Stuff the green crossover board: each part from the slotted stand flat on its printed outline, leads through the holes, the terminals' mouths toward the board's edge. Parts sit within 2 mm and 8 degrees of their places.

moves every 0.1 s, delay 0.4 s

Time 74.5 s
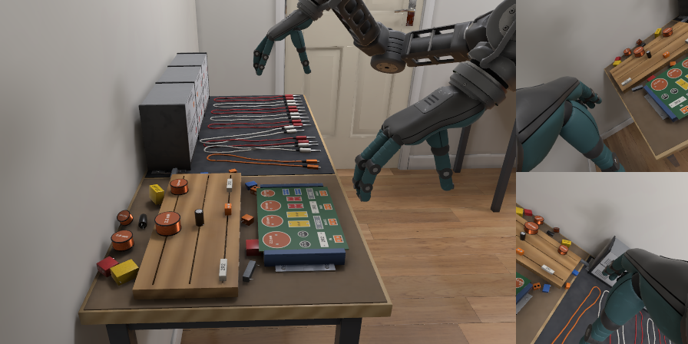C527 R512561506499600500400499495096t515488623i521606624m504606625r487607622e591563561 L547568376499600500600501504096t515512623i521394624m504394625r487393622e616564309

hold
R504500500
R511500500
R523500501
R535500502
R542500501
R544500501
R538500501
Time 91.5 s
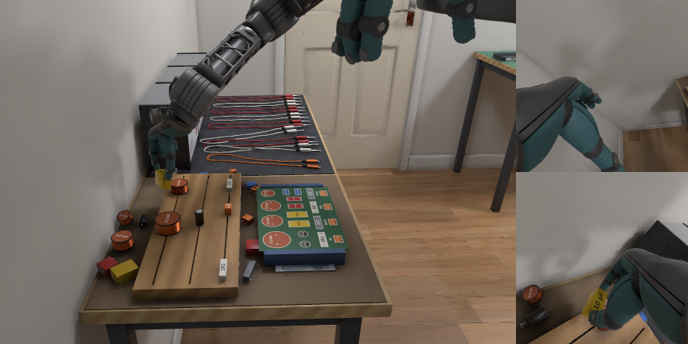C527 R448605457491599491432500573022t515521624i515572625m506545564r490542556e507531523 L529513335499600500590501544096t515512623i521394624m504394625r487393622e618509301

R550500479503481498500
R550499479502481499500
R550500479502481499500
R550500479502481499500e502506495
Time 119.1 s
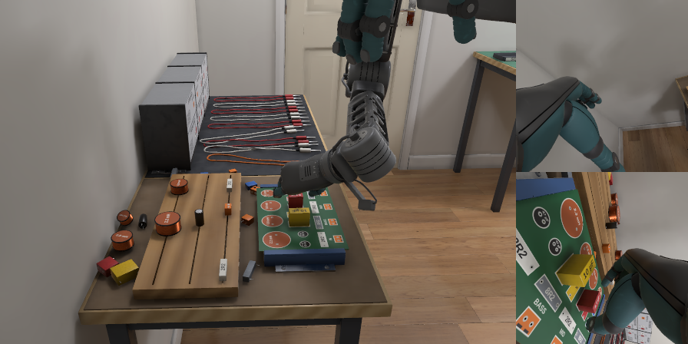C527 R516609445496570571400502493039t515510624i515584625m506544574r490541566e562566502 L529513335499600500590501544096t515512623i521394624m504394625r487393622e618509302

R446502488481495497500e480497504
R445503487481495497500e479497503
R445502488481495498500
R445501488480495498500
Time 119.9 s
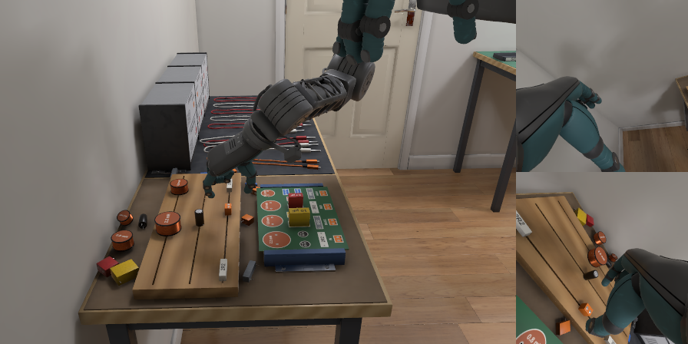C527 R477605434496595531402503480039t515510624i515584625m506544574r490541566e548564503 L529513335499600499590501544096t515512623i521394624m504394625r487393622e618509301

R474514495490497499500
R488516497
R498512499
hold
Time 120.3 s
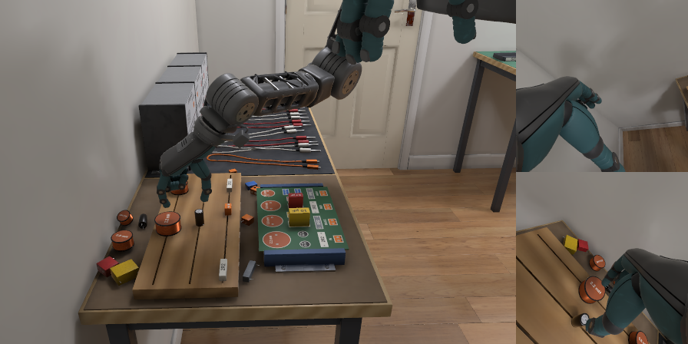C527 R456607428499600507404501473039t515510624i515584625m506544574r490541566e540562501 L529513335499600499590501544096t515512623i521394624m504394625r487393622e618509301

hold
hold
R500506501499500500500
R500513502
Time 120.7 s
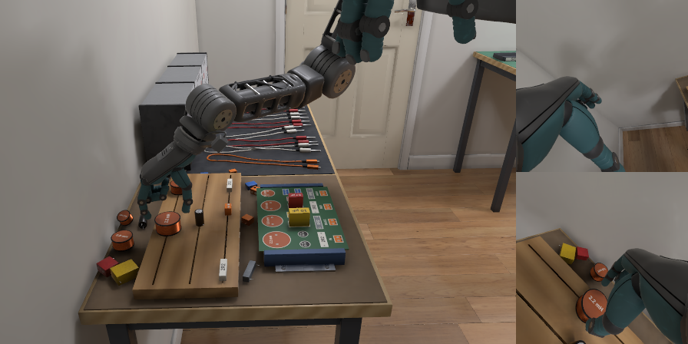C527 R451612427499600501404500471039t515510624i515584625m506544574r490541566e538562500 L529513335499600499590501544096t515512623i521394624m504394625r487393622e618509302

R500516502
R500514501
R500508500
hold
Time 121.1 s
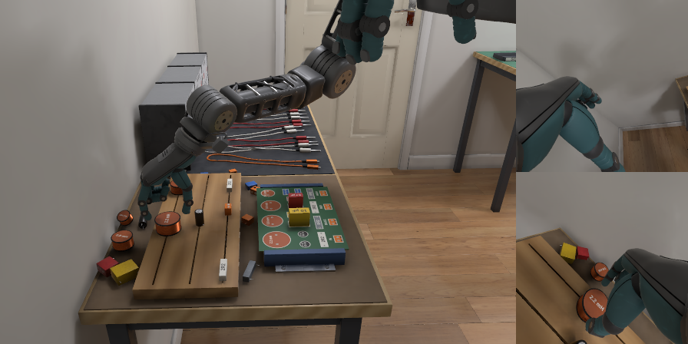C527 R451613427499600500404499471039t515510624i515584625m506544574r490541566e539562500 L529513335499600500590501544096t515512623i521394624m504394625r487393622e618509302

hold
Rt500506500i500495500
hold
Ri500495500
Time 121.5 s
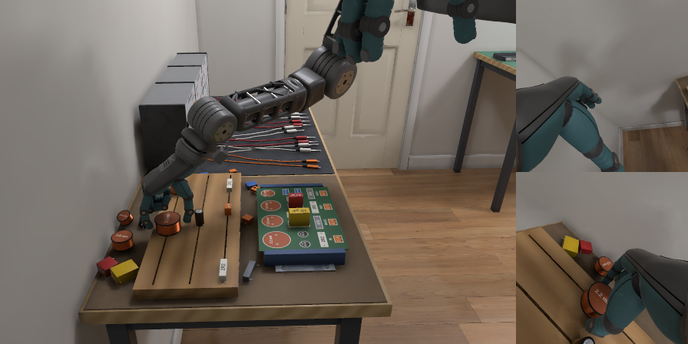C527 R451618428499600500404499471039t515510624i515584625m506544574r490541566e539562500 L529513335499600500590501544096t515512623i521394624m504394625r487393622e618509302

Rt500504500i500495500
Rt500502500i500496500
Rt501508499i501492499m500500498r500500498
Rt501514498i501487498m500500497r500500497
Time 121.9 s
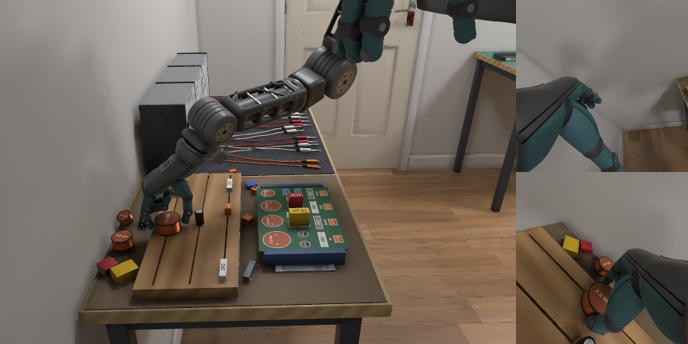C527 R451618428499600500404499471032t515515624i515579625m506544574r490541566e539562500 L529513335499600500590501544096t515512623i521394624m504394625r487393622e618509302

Rm500500497
Rt501515498i502485498m500500497r500500497
R500495500i502485498m500500497r500500497
R500490500m500500497
R500488500m500500497r500501497
R500490500
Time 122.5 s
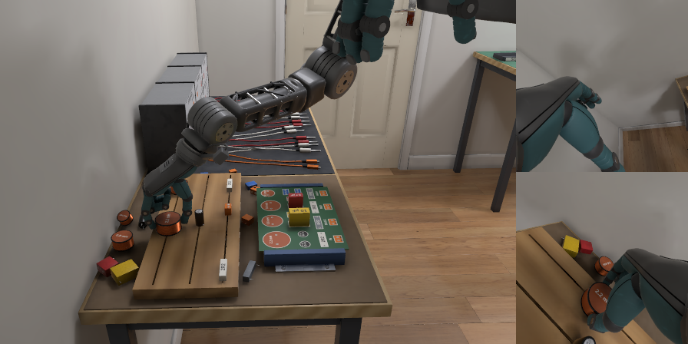C527 R451618428499600500404499471030t515516624i515578625m506544570r490541563e539562500 L529513335499600500590501544096t515512623i521394624m504394625r487393622e618509301

R500494500m500500497r500501497
R499496500
Rm500500497r500501498
hold
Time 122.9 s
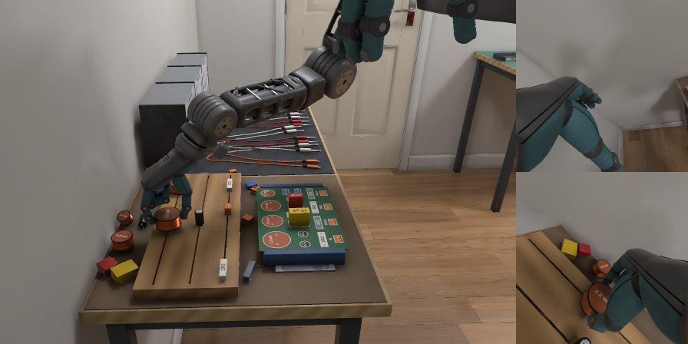C527 R452614428499600500404499471030t515516624i515578625m506544567r490542559e539562500 L529513335499600500590501544096t515512623i521394624m504394625r487393622e618509301

R500500500
R501495500m500501499r500501499
R501486499
R510480498e502499506
